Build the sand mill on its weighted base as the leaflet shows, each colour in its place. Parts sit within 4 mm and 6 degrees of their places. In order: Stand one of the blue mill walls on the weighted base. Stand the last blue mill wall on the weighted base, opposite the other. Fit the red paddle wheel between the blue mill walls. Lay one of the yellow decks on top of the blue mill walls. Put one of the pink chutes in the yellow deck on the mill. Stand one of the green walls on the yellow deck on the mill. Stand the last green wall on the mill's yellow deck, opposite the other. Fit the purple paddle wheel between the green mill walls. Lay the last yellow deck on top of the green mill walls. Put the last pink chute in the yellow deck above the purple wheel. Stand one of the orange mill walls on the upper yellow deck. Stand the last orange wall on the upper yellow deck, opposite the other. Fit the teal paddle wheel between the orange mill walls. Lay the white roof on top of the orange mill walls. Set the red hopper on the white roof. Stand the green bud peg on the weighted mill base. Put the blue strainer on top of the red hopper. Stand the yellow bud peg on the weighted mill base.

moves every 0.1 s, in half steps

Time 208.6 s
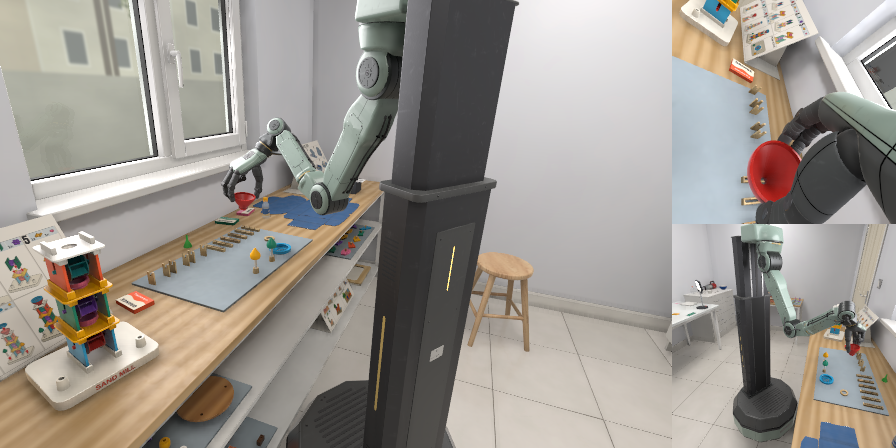C521 R421594558486599508420494440072t520510649i530602650m508601650r487551569e499584522

R461454414495498504500
R460456411493500503500
R461458409493500503500
R461460409495498504500
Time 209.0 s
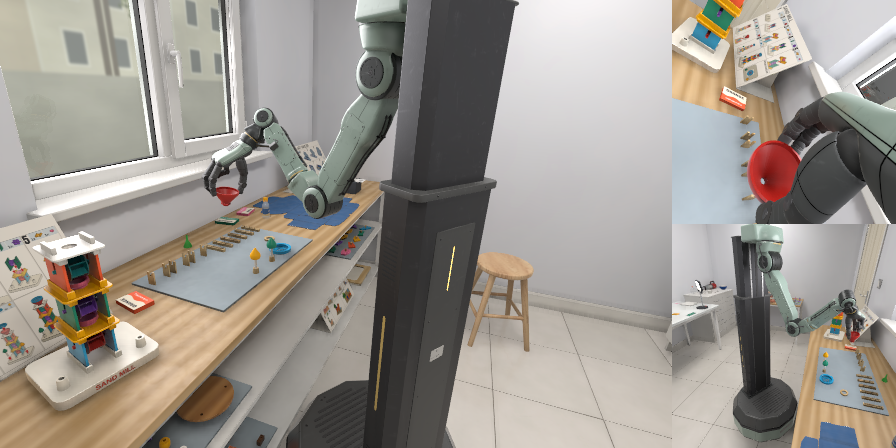C521 R412585538484599505421490440072t520510649i530602650m508601650r487551569e494584516

R464462409496498502500
R464464409495498501500
R463466406495498501500
R463466406495498501500
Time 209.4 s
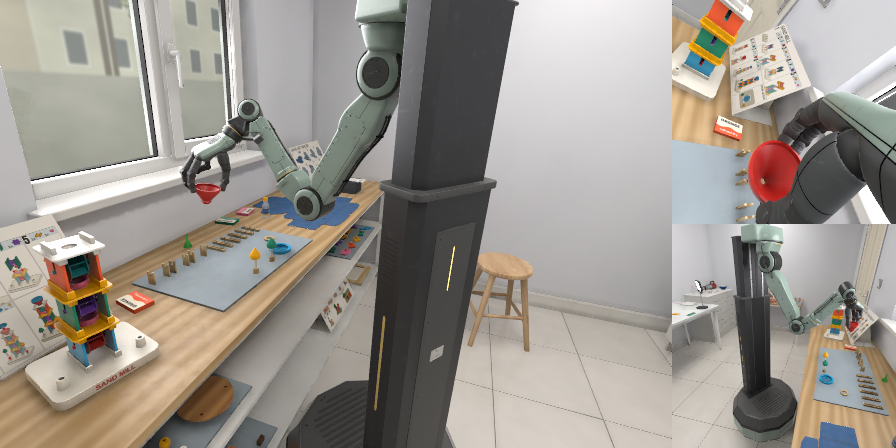C521 R404577517484599502421488439072t520510649i530602650m508601650r487551569e488584509

R463468406495498501500
R466470405495498501500
R467472403496498502500
R467472403496498502500
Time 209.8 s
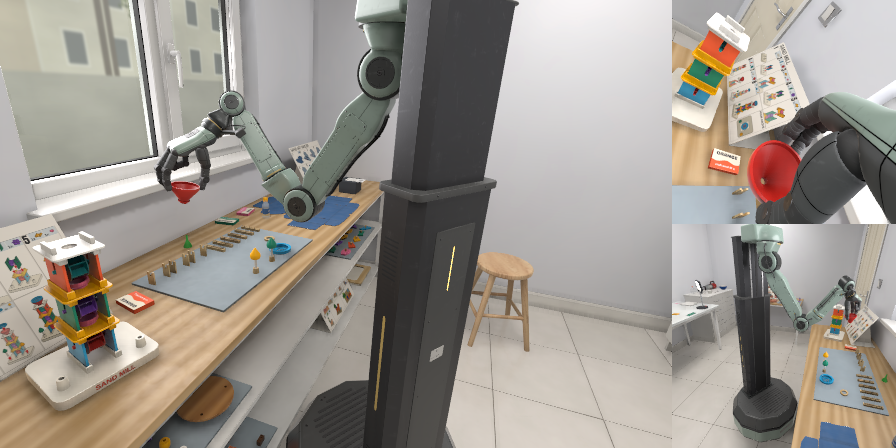C521 R396570496483599499422486439072t520510649i530602650m508601650r487551569e481582502

R468472402496498500500
R468474402496498500500
R468476402497496501500
R471478401497496501500
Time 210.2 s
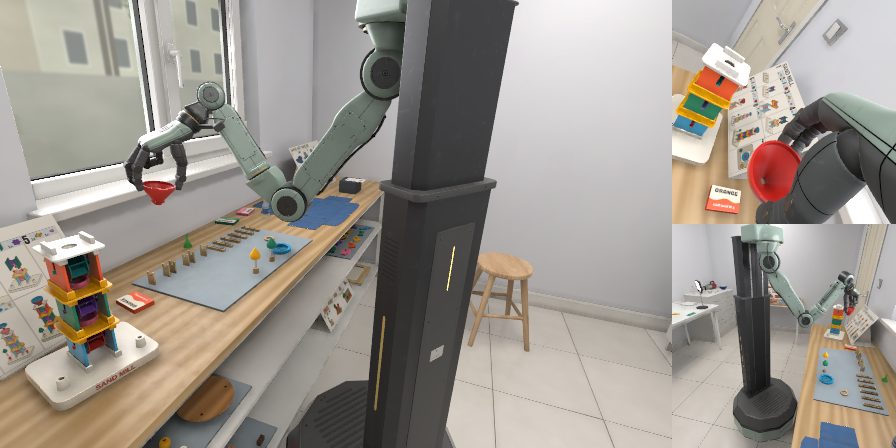C521 R389565474484599497423485437072t520510649i530602650m508601650r487551569e474579493

R472478399497498498500
R472480399
R472482399498498499500
R473484398499498497500
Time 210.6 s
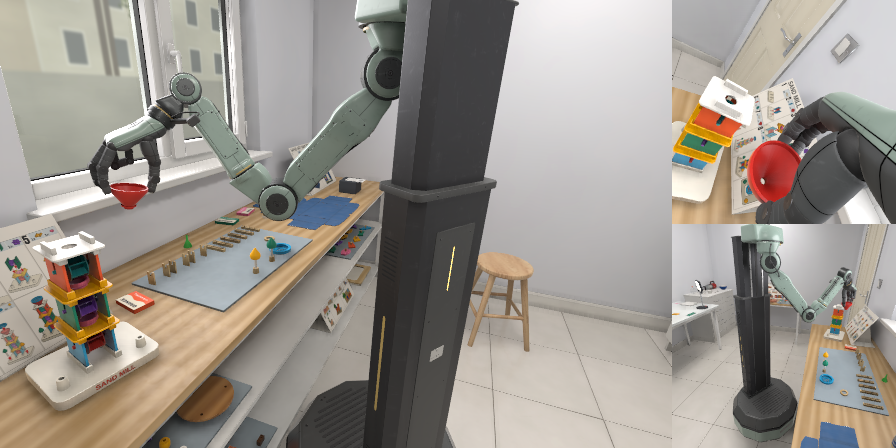C521 R383561451486599495424487437072t520510649i530602650m508601650r487551569e467574481

R473484398500498496500
R475488397500498496500
R476490395501496494500
R476496395503496490500
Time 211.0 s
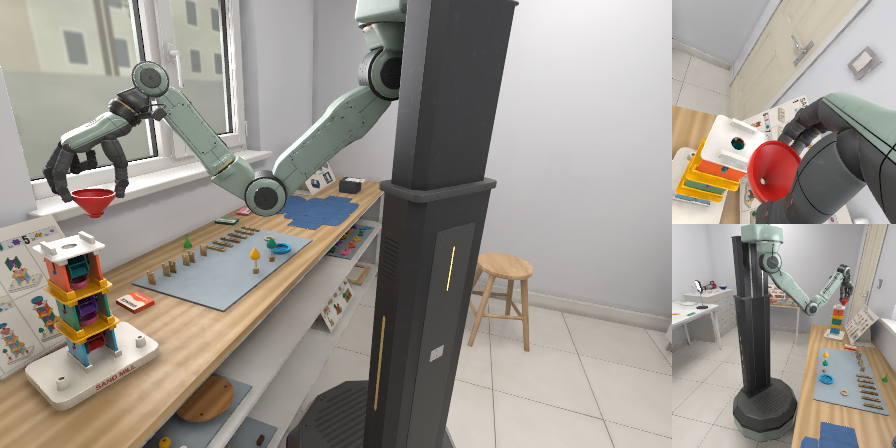C521 R377558428492600497425492435072t520510649i530602650m508601650r487551569e460567468

R478502401504498489500
R482510413503498490500
R489516433504498493500
R494522466502498497500
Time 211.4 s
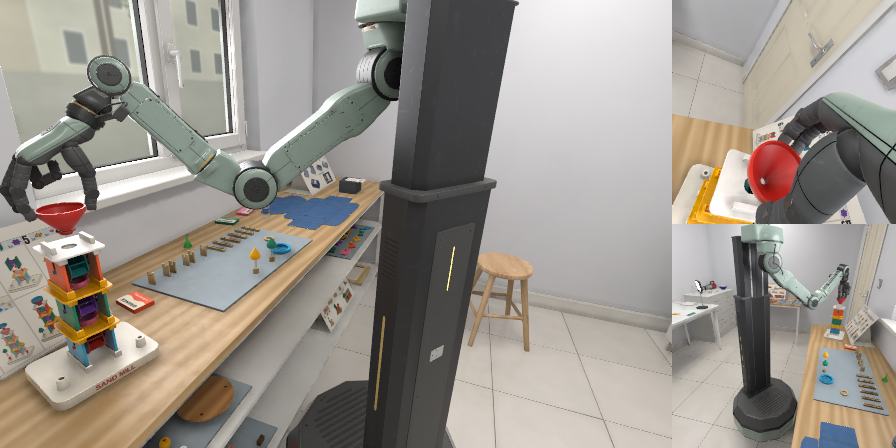C521 R374561410500600501425501433072t520510649i530602650m508601650r487551569e456558457

R498524492
R499514502
hold
hold
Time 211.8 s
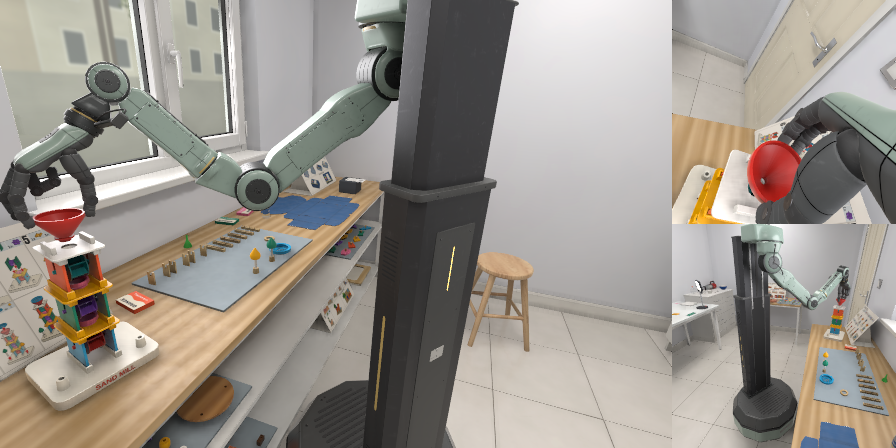C521 R374564410500600500425500433072t520510649i530602650m508601650r487551569e457559456

hold
R503504502
R506508506501500503500
R504510505
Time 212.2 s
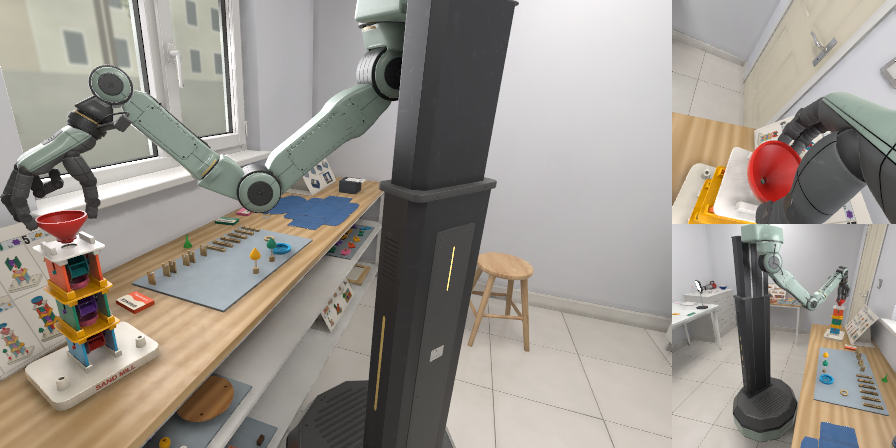C521 R375565411499600500425499433072t520510649i530602650m508601650r487551569e458561457

R502508501
R501508498
R500512500
R500514500
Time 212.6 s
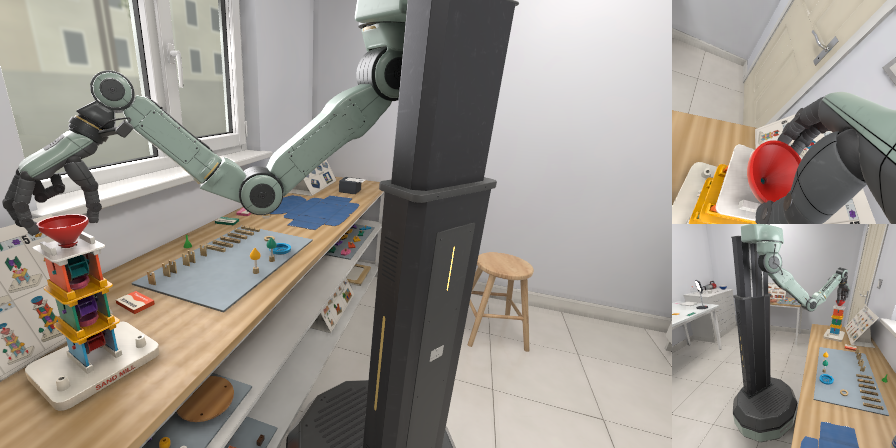C521 R374567411499600501425499433072t520510649i530602650m508601650r487551569e459562457

R502514501
R502508501
R500502500
hold
hold
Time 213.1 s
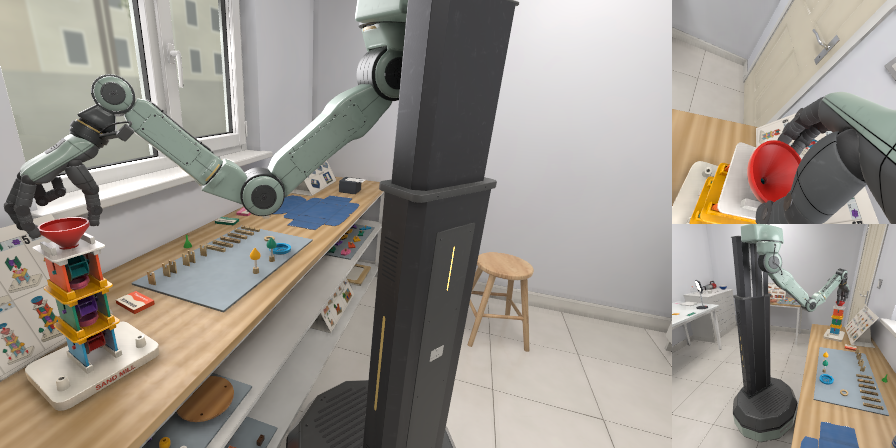C521 R375568411499600501425499433073t519510649i531603650m508602650r487551569e459563457

Rt500504500i500498500m500498500
R500500500t499500500i500500501m500499500
Rt500499500i500501500m500501500
R500500500i500501500
Rt500499500i500501499m500501500
R502496501t500499500i500502500m500502500
R502482501t500495500i500505500m500506500
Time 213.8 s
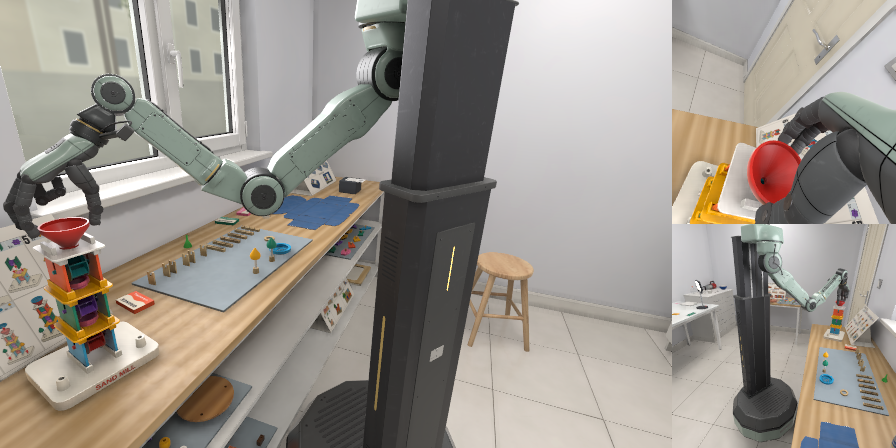C521 R375568411499600501425500433077t519508649i531605650m508604650r487551569e459563457

R502466501t500494500i500506500m500507500r500498505
R505458508r500499506
R511458521498500503500r500499507
R527472549497502510500r500499506
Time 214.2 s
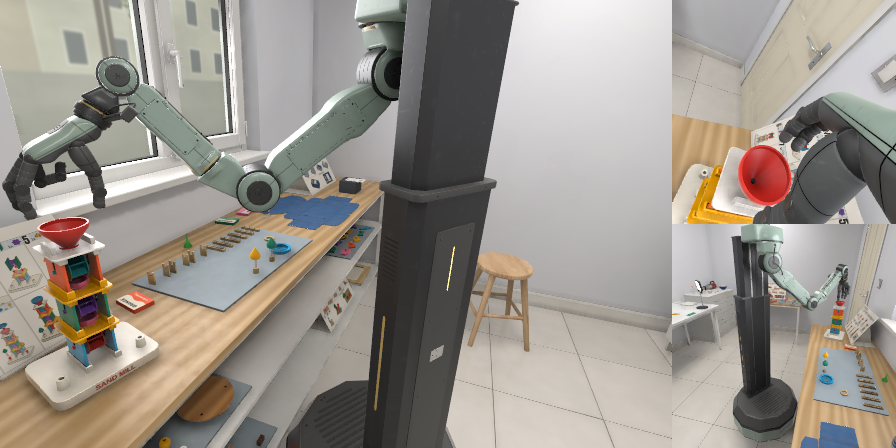C521 R376559414496600499425497434088t519503649i531610650m508610650r487550576e457560458

R543490572497502512500
R553504587498502515500r500499503
R556514594500504516500
R556522594503504514500
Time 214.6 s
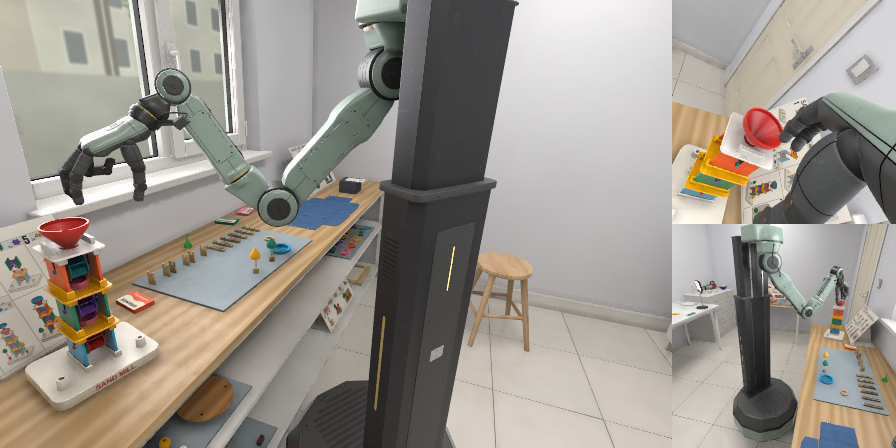C521 R387560433483599498425486436088t519502649i531610650m508610650r487549579e467573468

R554526593506502510500
R554528593508500507500
R554528593509502505500
R553528590510502506500
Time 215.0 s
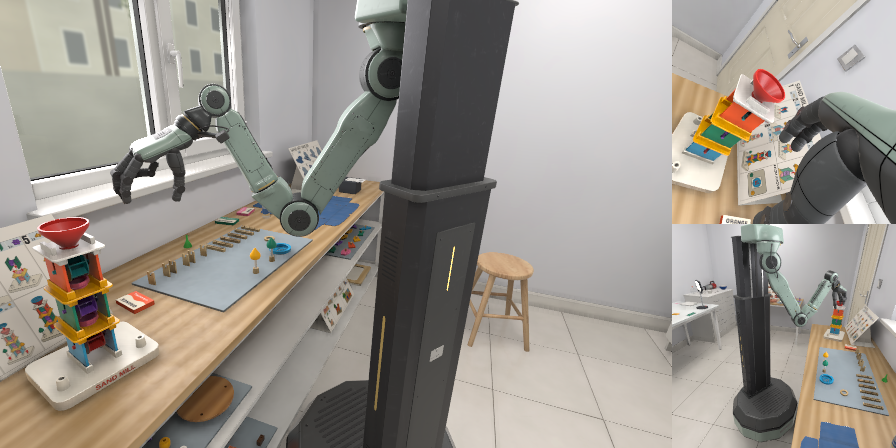C521 R399566454476597503425484436088t519502649i531610650m508610650r487549580e480583478

R553530590510502506500
R552532592511502504500
R552532592511502504500
R553532590511502504500
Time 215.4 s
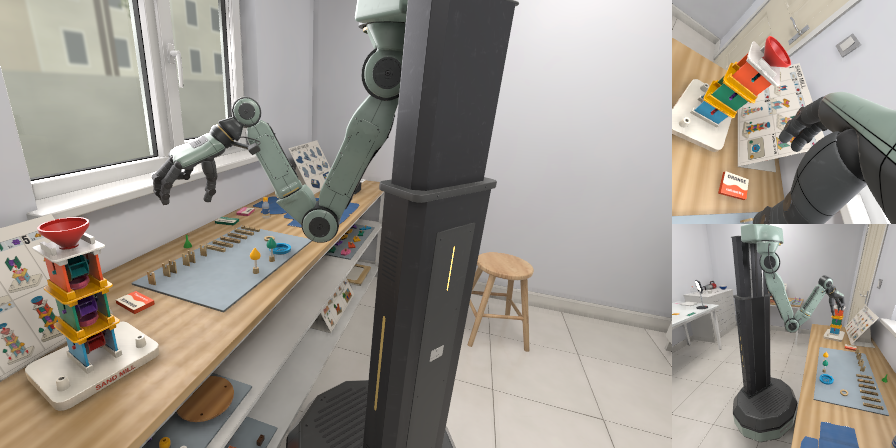C521 R411572474471595511425485436088t519502649i531610650m508610650r487549580e495590486

R553534590513502505500
R553536590513504505500
R552536589512504503500
R552538589512502503500
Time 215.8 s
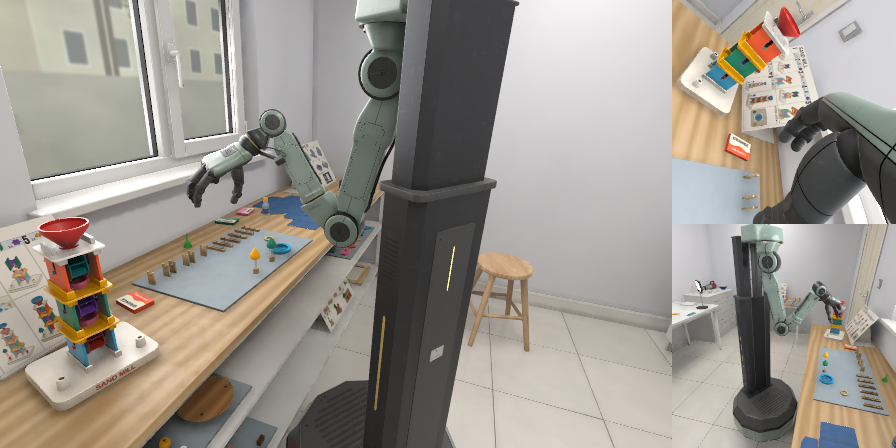C521 R422580494468593519424487436088t519502649i531610650m508610650r487549580e511595489

R551540591512502503500
R552542589513502501500
R550542588513502498500
R548544587513502498500
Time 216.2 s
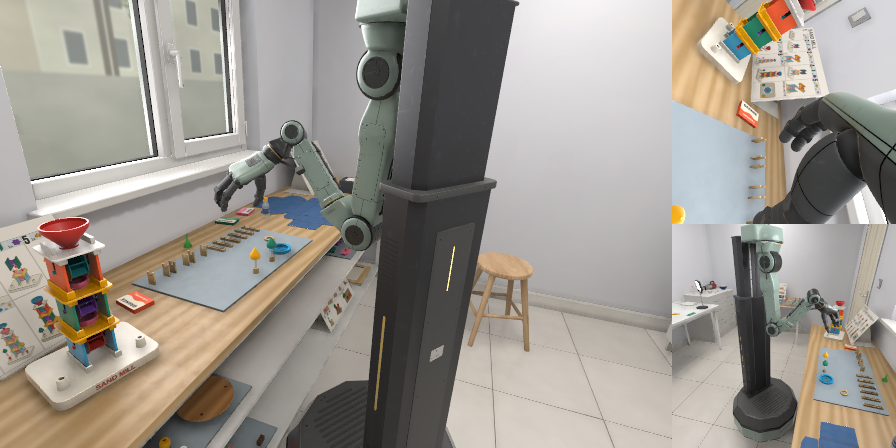C521 R433589513466590527424491436088t519502649i531610650m508610650r487549580e524597488

R547548586511502497500
R546552583509500496500
R545558580508498495500
R543568577506498494500
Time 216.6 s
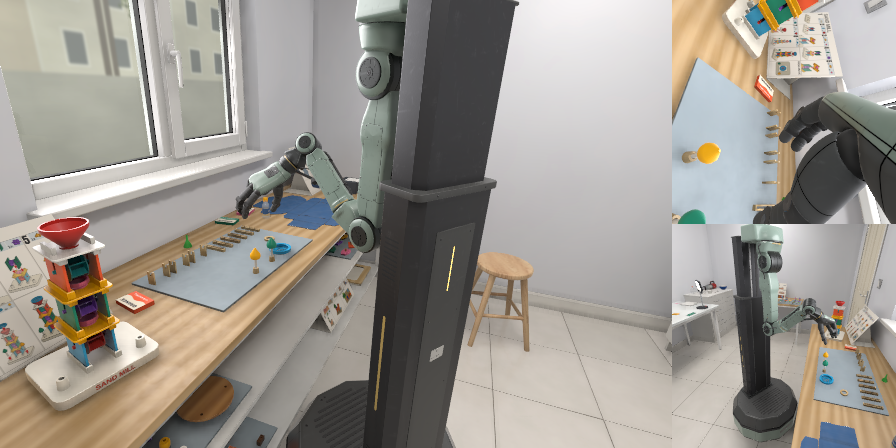C521 R443600532467589531425496434088t519502649i531610650m508610650r487549580e529597485

R540576570504498493500
R528584554504496493500
R520586537
R510572518500498496500
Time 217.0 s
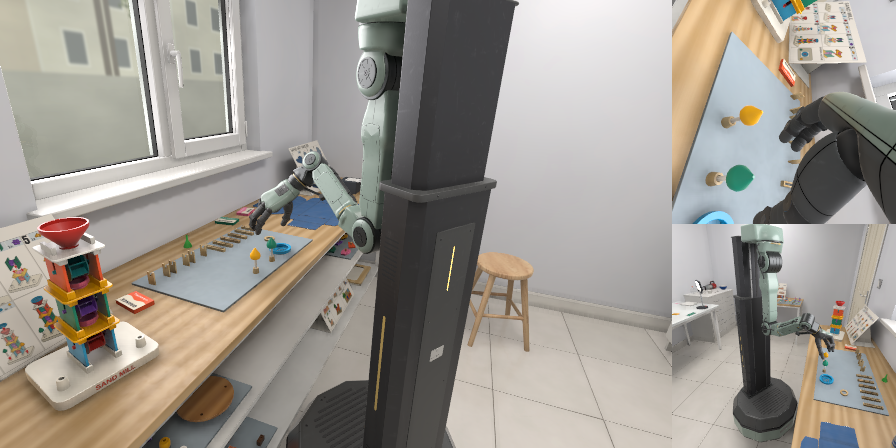C521 R449618542469590532426499432088t519502649i531610650m508610650r487549580e531597483

R504550505
R502526501
hold
hold
hold
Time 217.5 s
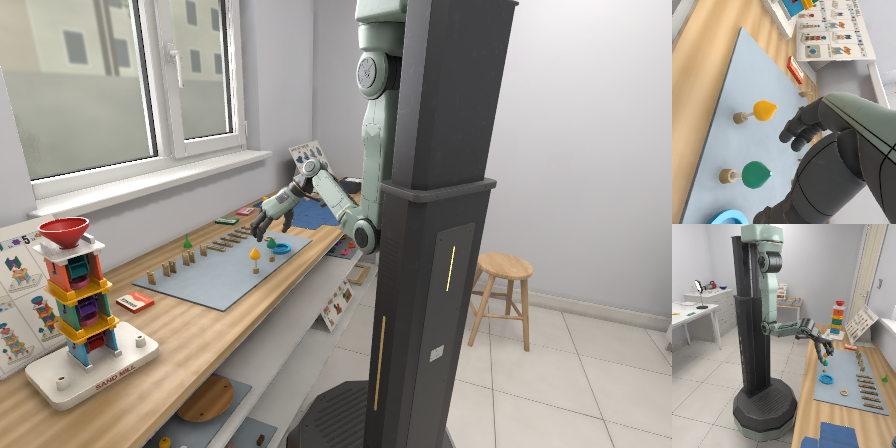C521 R450623542470590532427500432088t519502649i531610650m508610650r487549580e532597482

R497502501t500504500i500495500m500497500
R497504501t500507500i500492500m500493500
R500504500t500510500i500489500m500490500
R500504500t500511500i500489500m500489500
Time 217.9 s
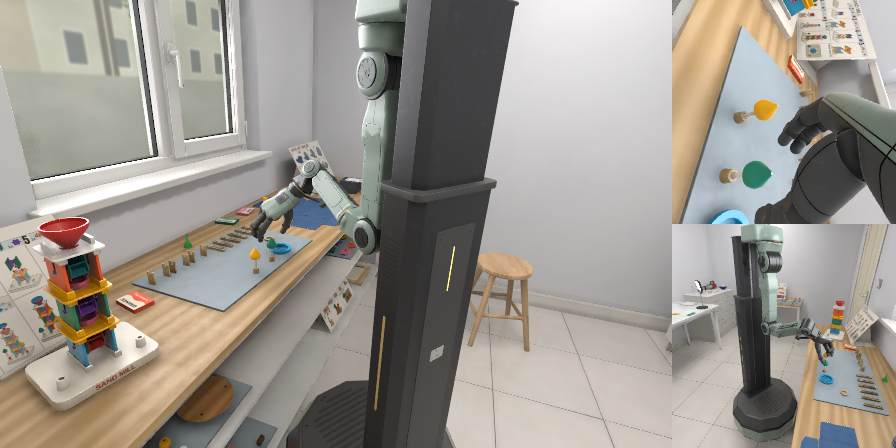C521 R449624542470590532427500432075t519508649i531602650m508604650r487549580e532597482

R500504500t500511500i500489500m500489500
R500504500t500510500i500495500m500495499
R500506500t500502500i500496500m500495499
R500506500t500502500m500496500
